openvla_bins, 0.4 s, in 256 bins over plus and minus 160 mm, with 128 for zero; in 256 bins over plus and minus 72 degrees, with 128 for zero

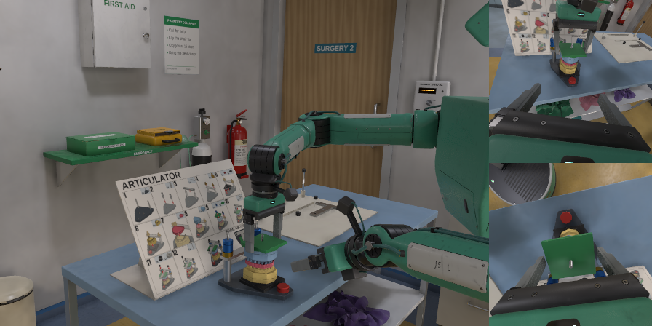R 48 196 1094, -2 98 20, -66 14 -74, 98. L 158 205 911, -43 32 84, 88 -7 47, 110. Base. Camera 540, 3 -98 -21

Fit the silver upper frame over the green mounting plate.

132 100 129 128 126 127 135 128 128 128 128 128 128 255 128 128 128
